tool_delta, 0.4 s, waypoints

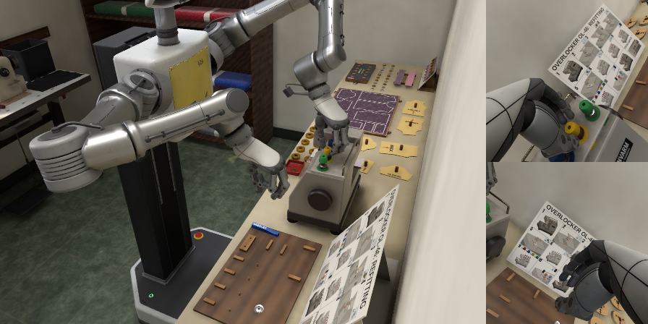R 35 603 782, 0 100 0, 90 0 -43, 26, tips 15 30 134, 26 72 136, 6 71 135, -11 43 71. L 223 625 1004, 0 100 1, -60 -1 80, 27, tips 15 -29 135, 25 -72 135, 7 -72 135, -11 -43 71. Base. Camera 894, -2 55 83, 100 4 0

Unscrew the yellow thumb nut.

R500500500500500500500t500500500i500500500m500500500r500500499 L500500501500500500490t501494499i500504500m500505500r500500500 B500500500
